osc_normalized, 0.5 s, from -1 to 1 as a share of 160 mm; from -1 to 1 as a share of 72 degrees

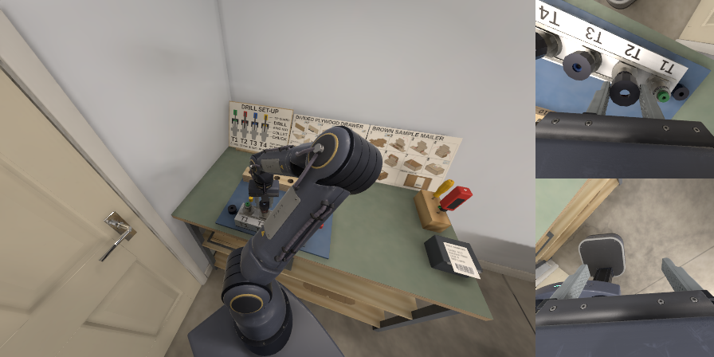R 391 -279 1196, 0 0 -100, 0 -100 0, 110. L 273 431 1006, 0 0 -100, -79 61 0, 42. Base. Head 54 45. Camera 21 65 1597, 42 57 -71, 80 -59 0

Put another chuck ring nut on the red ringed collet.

[0.000, 0.002, 0.000, 0.000, 0.000, 0.000, -1.00, 0.009, 0.004, -0.037, 0.000, 0.000, 0.000, 0.41, 0.000, 0.000, 0.000, 0.000, 0.000]
